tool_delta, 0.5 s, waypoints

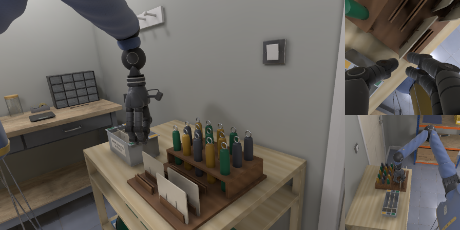R -131 272 684, -3 100 -6, -28 -6 -96, 14, tips 0 -19 177, 15 17 179, -15 17 178. Base. Camera 432, -3 28 96, 100 10 0

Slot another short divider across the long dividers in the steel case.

R633646519500497568501t500499500i500500500m500500500 B500500500
